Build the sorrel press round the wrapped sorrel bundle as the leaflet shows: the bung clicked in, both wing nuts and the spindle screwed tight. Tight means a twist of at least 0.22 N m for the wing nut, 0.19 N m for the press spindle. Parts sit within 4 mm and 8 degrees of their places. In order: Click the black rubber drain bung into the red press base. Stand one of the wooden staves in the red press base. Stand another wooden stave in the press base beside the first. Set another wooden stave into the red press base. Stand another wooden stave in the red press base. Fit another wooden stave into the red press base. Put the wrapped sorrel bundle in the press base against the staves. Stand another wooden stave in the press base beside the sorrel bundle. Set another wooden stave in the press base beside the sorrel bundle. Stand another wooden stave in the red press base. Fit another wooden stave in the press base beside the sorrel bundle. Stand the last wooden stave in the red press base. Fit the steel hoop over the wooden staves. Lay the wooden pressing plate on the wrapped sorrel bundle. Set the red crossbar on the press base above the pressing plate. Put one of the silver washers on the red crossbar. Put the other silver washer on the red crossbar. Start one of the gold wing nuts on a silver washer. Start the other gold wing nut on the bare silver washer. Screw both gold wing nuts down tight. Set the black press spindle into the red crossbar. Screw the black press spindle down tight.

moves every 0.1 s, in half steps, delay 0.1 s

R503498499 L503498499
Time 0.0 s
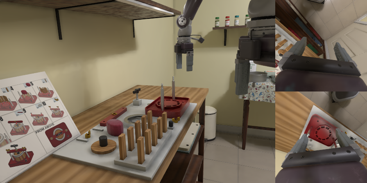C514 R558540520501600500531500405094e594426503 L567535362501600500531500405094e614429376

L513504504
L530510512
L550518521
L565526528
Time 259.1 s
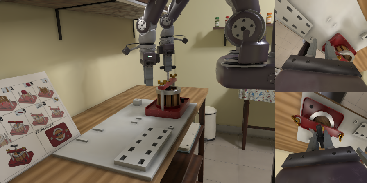C514 R536540514501600500504500400021e583432510 L511546465500600500485500599030e548435442

R503498499502610501500
R503498499502610501500
R503498499502610501500
R503496499503610499500
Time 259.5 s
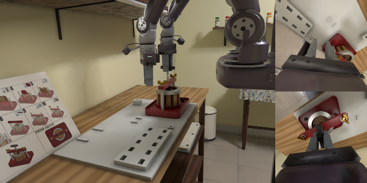C514 R536540514501600500429501430021e583432510 L511546465500600500485500599030e548435442

R503496499503610499500
R503496499503610499500
R501496498503610499500
R501496498503610499500
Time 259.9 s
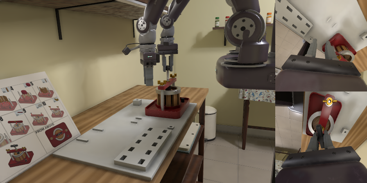C514 R536540514501600500400501506021e583432510 L511546465500600500485500599030e548435442

R501496498501610498500
R501496498501610498500
R501496498501594498540
R501494498500516500540
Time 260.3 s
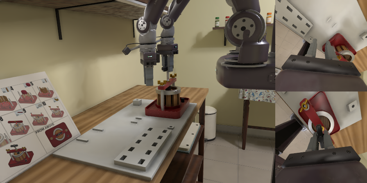C514 R536540514501600500445500584026e583432510 L511546465500600500485500599030e548435442

R503498499500434500540
R504500499500396500531
R502500501501390498500
R502498501500390500500
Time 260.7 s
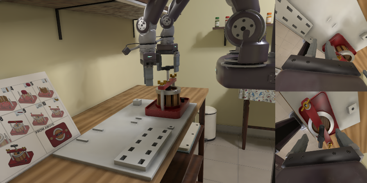C514 R536540514501600501419500559092e583432510 L511546465500600500485500599030e548435442

R503498499498390499500
R503498499498390499500
R502498501500390500500
R502498501500392500500
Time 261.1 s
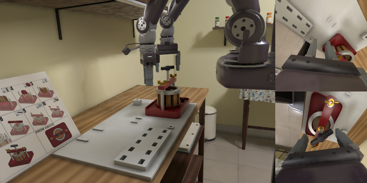C514 R536540514501600501405501469092e583432510 L511546465500600500485500599030e548435442

R503498499498390499500
R503498499498390499500
R502500501500392500500
R502500501500390500500
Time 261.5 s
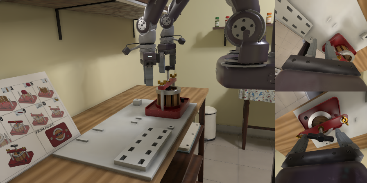C514 R536540514501600500450501413092e583432510 L511546465500600500485500599030e548435442

R503498499500390500460
R503498499500392500460
R503498499500406500460
R502498501500482500460
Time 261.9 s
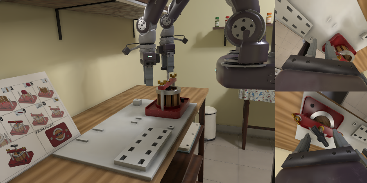C514 R536540514501600501531500405059e583432510 L511546465500600500485500599030e548435442

R502498501500566500460
R502498501500604500479
R502498501500612500500
R503498499502612501500
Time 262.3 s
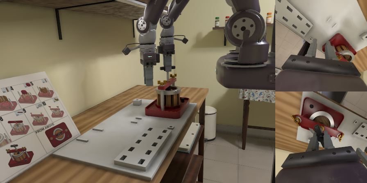C514 R536540514501600500505500400021e583432510 L511546465500600500485500599030e548435442

R503498499502610501500
R503498499502608501500
R503498499502610501500
R503498499503610499500
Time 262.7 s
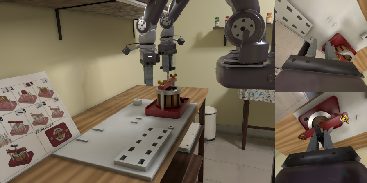C514 R536540514501600500429501430021e583432510 L511546465500600500485500599030e548435442

R503496499503610499500
R503496499503610499500
R501496498503610499500
R501496498503610499500
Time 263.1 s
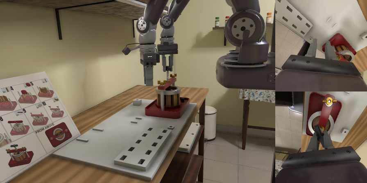C514 R536540514501600500400501506021e583432510 L511546465500600500485500599030e548435442

R501496498501610498500
R501496498500610500500
R501496498502602501500
R501496498500564500500
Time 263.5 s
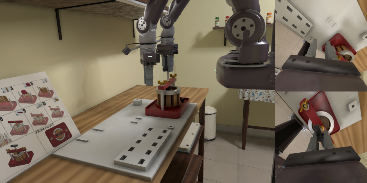C514 R536540514501600500446500584021e583432510 L511546465500600500485500599030e548435442

R500494500500522500500
hold
hold
R500494500500454500540
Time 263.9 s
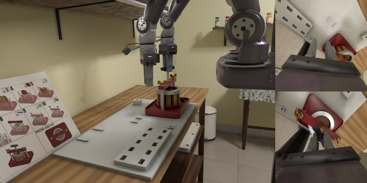C514 R536540514501600500462500593021e583432510 L511546465500600500485500599030e548435442

R500494500500406500540
R501496498500390500540
R503500499500390500535
R504500499499390497500
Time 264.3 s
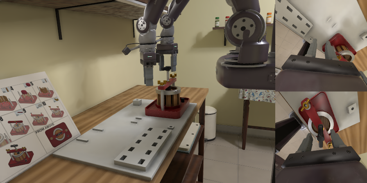C514 R536540514501600501414500550081e583432510 L511546465500600500485500599030e548435442

R504498499499390497500
R502498501498390499500
R502498501499390502500
R503498499500390500500
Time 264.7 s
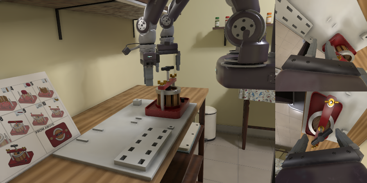C514 R536540514502600501405502469092e583432510 L511546465500600500485500599030e548435442

R503498499500390500500
R503500499498390499500
R502500501498390499500
R502498501500392500500
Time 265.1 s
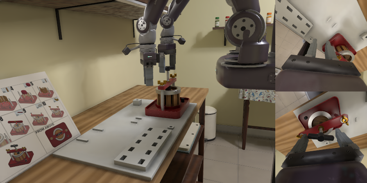C514 R536540514501600500460501409092e583432510 L511546465500600500485500599030e548435442

R503498499500392500460
R503498499500390500460
R502498501500406500460
R502498501500484500460
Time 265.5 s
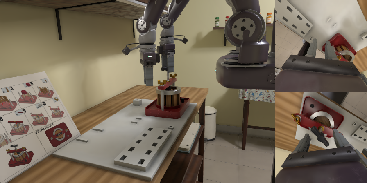C514 R536540514501600501531500405062e583432510 L511546465500600500485500599030e548435442

R503498499500566500460
R503498499500604500460
R503498499500610500490
R502498501502610501490
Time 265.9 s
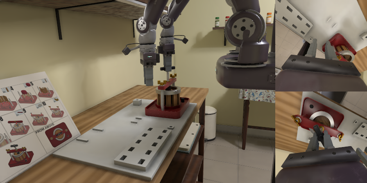C514 R536540514501600500504500400021e583432510 L511546465500600500485500599030e548435442

R502498501502610501490
R503498499502610501500
R503498499502610501500
R503498499503610499500
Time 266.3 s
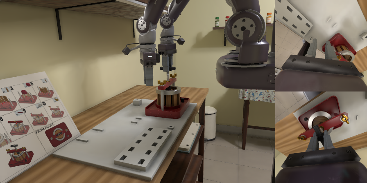C514 R536540514501600500429501430021e583432510 L511546465500600500485500599030e548435442

R503498499503610499500
R503496499503610499500
R503496499503610499500
R501496498503610499500
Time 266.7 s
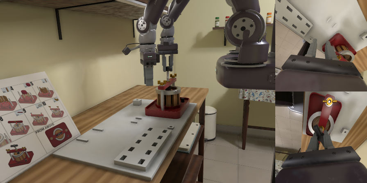C514 R536540514501600500400501506021e583432510 L511546465500600500485500599030e548435442

R501496498503610499500
R501496498503610499500
R500496500501594498540
R500496500500516500540
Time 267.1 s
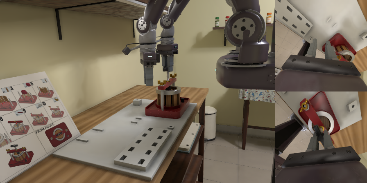C514 R536540514501600500445500584022e583432510 L511546465500600500485500599030e548435442

R503498499500434500540
R504498499500396500531
R504498499500390500500
R503498499500390500500
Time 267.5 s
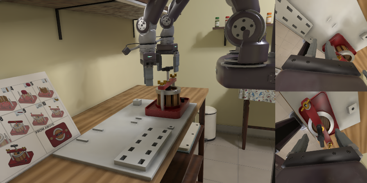C514 R536540514501600500419501559092e583432510 L511546465500600500485500599030e548435442

R503500499500390500500
R502500501498390499500
R502498501498390499500
R502498501500390500500
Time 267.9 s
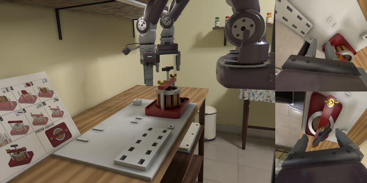C514 R536540514501600500402501479092e583432510 L511546465500600500485500599030e548435442

R503498499500390500500
R503498499500392500500
R503498499500392500500
R503498499498390499500
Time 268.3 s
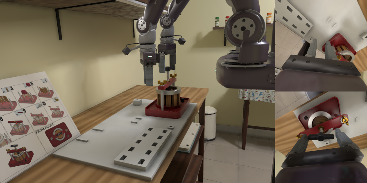C514 R536540514501600501450501413092e583432510 L511546465500600500485500599030e548435442

R502498501498390499460
R502500501500390500460
R502500501500398500460
R503498499500438500460
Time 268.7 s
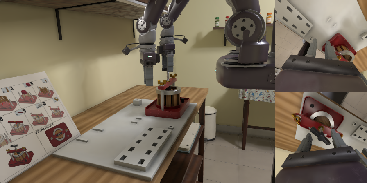C514 R536540514501600500540500408051e583432510 L511546465500600500485500599030e548435442

R503498499500478500460
hold
hold
hold
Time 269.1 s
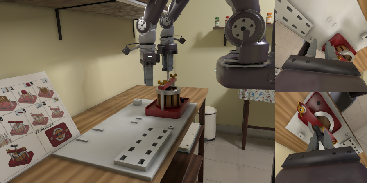C514 R536540514502600500556499417021e583432510 L511546465500600500485500599030e548435442

hold
hold
R502498501
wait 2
R502498501502548501500
R502498501502594501500
R502498501502608501500
R502498501502608501500
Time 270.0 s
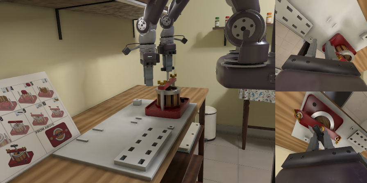C514 R536540514501600500524500403021e583432510 L511546465500600500485500599030e548435442

R502498501502610501500
R502496501502610501500
R502496501502610501500
R502496501502610501500
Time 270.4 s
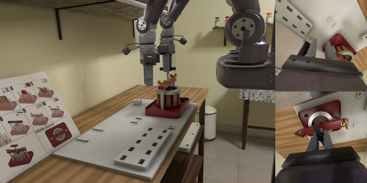C514 R536540514501600500436501423021e583432510 L511546465500600500485500599030e548435442

R502496501503610499500
R502496501503610499500
R502496501503610499500
R502496501503610499500
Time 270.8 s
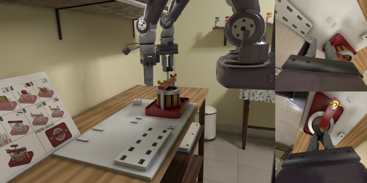C514 R536540514501600500400501496021e583432510 L511546465500600500485500599030e548435442

R502496501503610499500
R502494501503610499500
R502494501503610499500
R502494501503594499540
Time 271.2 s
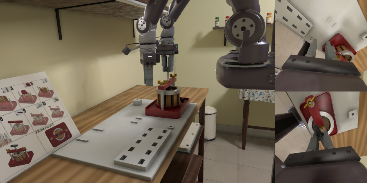C514 R536540514501600500423501564021e583432510 L511546465500600500485500599030e548435442

R502494501501516498540
R502494501501434498540
R504500499500396500535
R503500499500390500500
